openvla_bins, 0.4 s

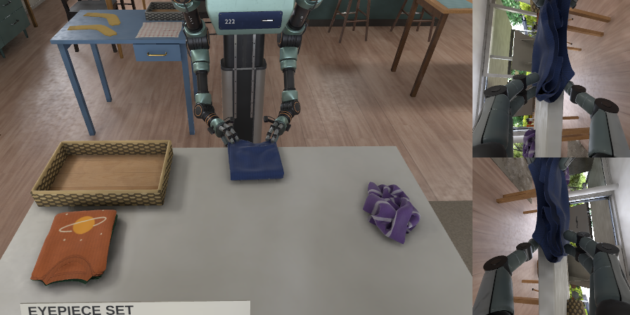R -9 -55 1385, 57 64 -51, 1 -63 -78, 36, tips 0 -26 146, 12 26 147, -12 26 147. L 139 -59 1389, -45 69 -56, -1 62 78, 35, tips 0 26 146, 12 -26 147, -12 -26 147. Base. Camera 872, 0 -75 -66

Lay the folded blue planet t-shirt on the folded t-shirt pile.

128 128 128 128 128 128 43 128 133 128 128 123 128 128 124 128 128 128 128 128 128 128 38 128 122 128 128 134 128 128 132 128 128 128 128
